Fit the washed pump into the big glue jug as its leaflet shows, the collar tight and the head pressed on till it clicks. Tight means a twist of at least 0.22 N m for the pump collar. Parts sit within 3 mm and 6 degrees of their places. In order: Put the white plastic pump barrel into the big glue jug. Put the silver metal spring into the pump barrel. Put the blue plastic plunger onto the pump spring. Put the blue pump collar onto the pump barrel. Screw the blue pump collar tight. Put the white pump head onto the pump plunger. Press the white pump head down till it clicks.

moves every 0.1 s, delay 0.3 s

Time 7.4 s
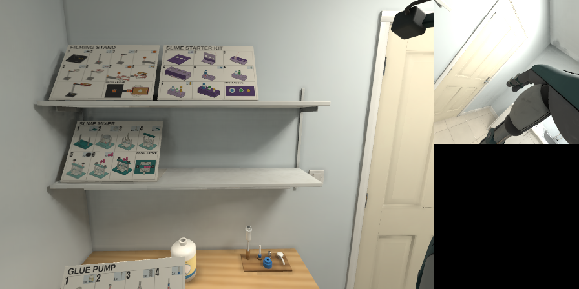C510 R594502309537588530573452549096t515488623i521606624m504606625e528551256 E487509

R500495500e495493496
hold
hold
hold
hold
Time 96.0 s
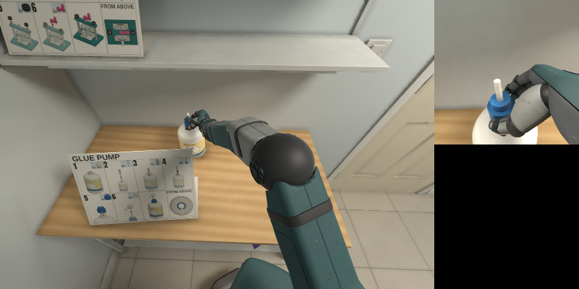C551 R474649399432568529534493594041t515517624i521573625m504572625e530566290 E534550

R497496501495488479500t500496500i500505500m500505500
R495496502495480471500
R494497502497472465500t500499500i500503500m500504500
R493498501501466464500
R494498500505464466500
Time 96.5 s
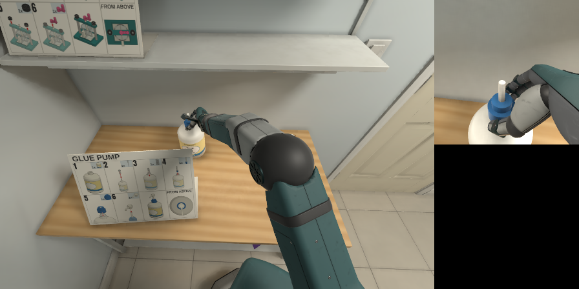C551 R474648399447583517519492598048t515514624i521578626m504577625e529568291 E534550

R495499498510462469500
R495500497515462471500
R496501495520463473500
R497501494521466476500
R498500496514479485500
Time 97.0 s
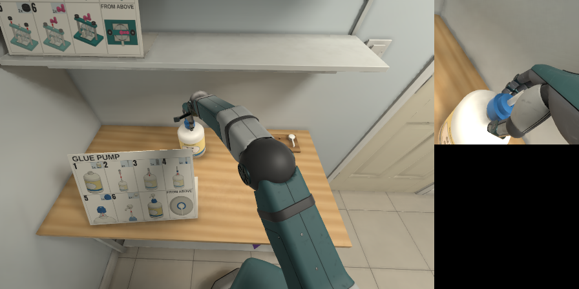C551 R473648399502599510451492587051t515513624i521579626m504580625e525574293 E534550

hold
hold
hold
R501500500499501501500t500506500i500495500m500495500
R501500500498503502500
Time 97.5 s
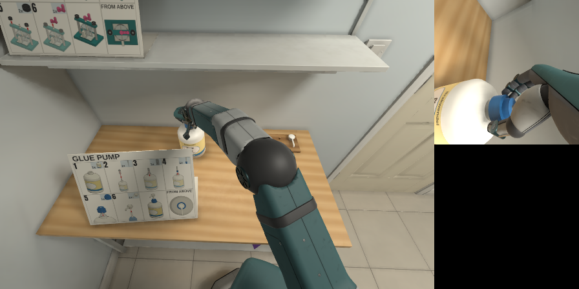C551 R472648398520590538419493558051t515513624i521579626m504580625e525571290 E534550

R500499501496505504500t500506500i500494499
R500499502494508505500t500500499i500494500m500495501
R501499503490513509500i500499500m500495500
R502499503487520514500t501500500m500495500
R504499503485528520500t501504500i500497499m500499499
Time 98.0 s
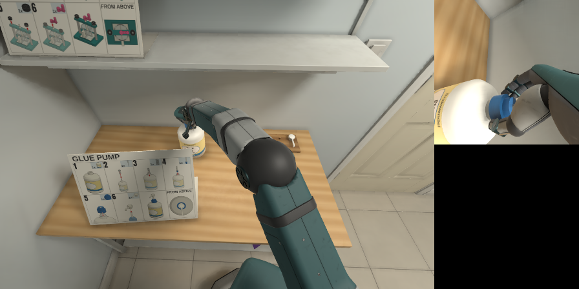C551 R472648399518593533423493563043t515516625i521574625m504575625e525572291 E534550

R505499503485535525500t501509500i500493499m501498499
R506500502488537529500t501515498i500490498m501496498
R506501501492537532500t502515498i499489498m500494499
R507502499496535534500
R507503498500532536500m500495499
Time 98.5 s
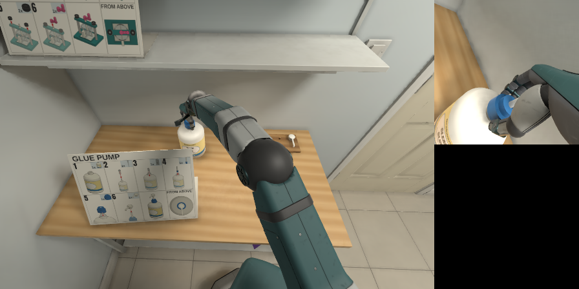C551 R473648399487599504472492596041t514517624i522573626m504573625e527573293 E534550

R506503497505526536500
R505503496507520532500
R503502497505511520500
hold
hold
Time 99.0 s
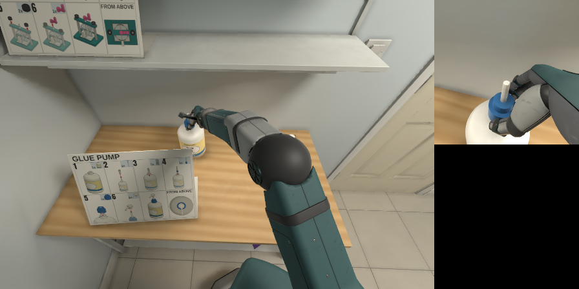C551 R474649399439576523527492596041t515517624i521573626m504572625e530567290 E534550

hold
R500499500499499498500t501507499i500494499m500498500
R499498500499498495500t499500500i500501500m500499500
R498497501497494488500t500498500i500502500m500502500
R497496502495488480500t500496500i500504500m500504500
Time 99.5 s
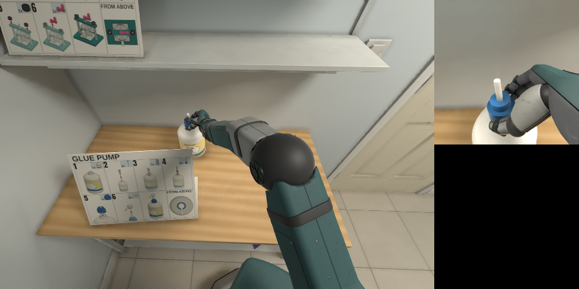C551 R474649399433568529533493594041t515517624i521573626m504572625e530567290 E534550

R495496502495480471500t500495500i500507500m500507500
R494497502497472465500t500496500i500505500
R493498501501466464500t501500500
R494498500505464466500
R495498498510462469500t500502500
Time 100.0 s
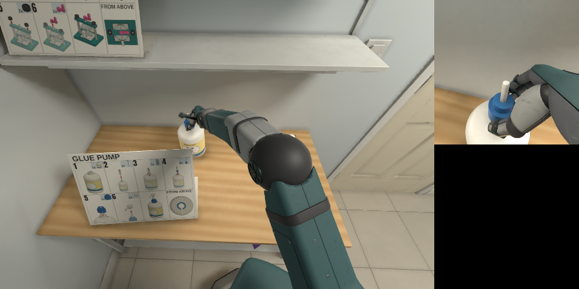C551 R473648399458590510507492599051t515512624i521579626m504578625e528570292 E534550

R495500497515462471500
R496501495520463473500t500501500
R497502494521466477500
R499501496514480486500
R500500499505493495500
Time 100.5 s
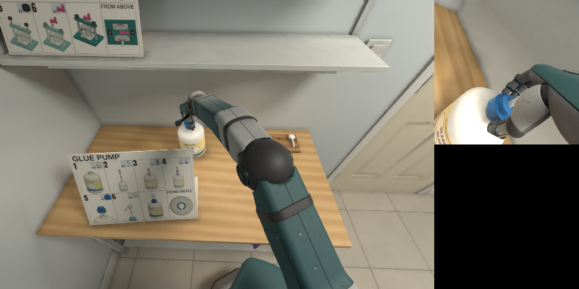C551 R473648399510598518438492578052t515513624i521580626m504580625e525573292 E534550

hold
R500500499500500500500
R500500499
hold
Rt500505500i500494499m500495500
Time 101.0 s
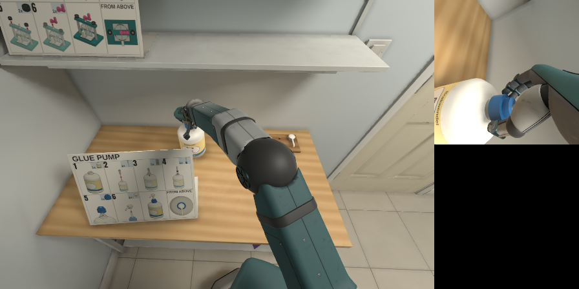C551 R472648399520590538419493559052t515513624i521580626m504580625e525571290 E534550

R500500500499501501500
R500500500498502502500t500505500
R500499501496505503500t500499500i500495500m500495500
R500499502494508505500
R501499503490514509500i500501500m500495500
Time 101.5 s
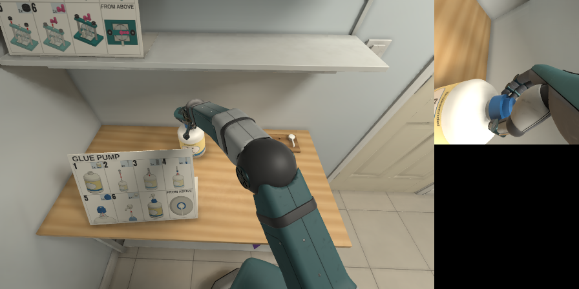C551 R472648398519591536420493560044t515516625i521575625m504575625e525571291 E534550

R503499503487521514500t501507499i500499500m501500500
R504499503485528520500t501514498i500496499m500499499
R505499503485534525500t501516498i500491499m500496499
R505500502488537529500m500494498
R506500501492537532500t502514498i499490498m500493498
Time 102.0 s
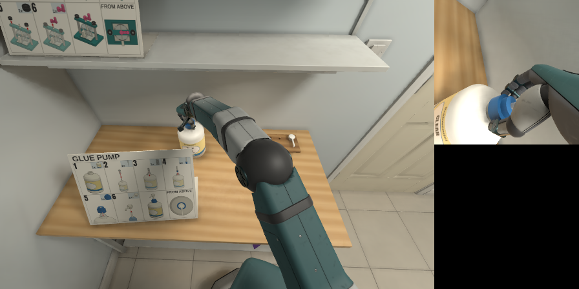C551 R473648399506599513445492583042t514517624i521574625m504574625e525574293 E534550

R507501500496535534500t503514498
R507503498500532536500
R506504497505526536500m501495500
R505504496507520532500
R503502497505511520500
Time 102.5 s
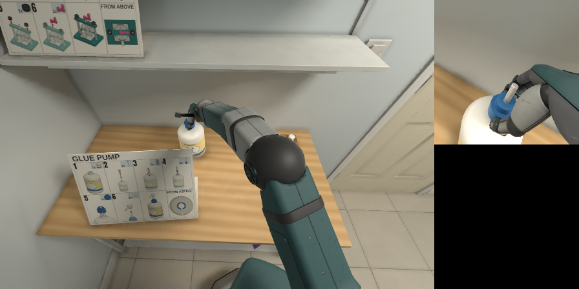C551 R473648399453587513513492599040t515518624i521573625m503572624e529568291 E534550

hold
hold
hold
R500499500499499498500t500507499i500495499m500497499
R500498500498498495500t500501500i500501500m500499500
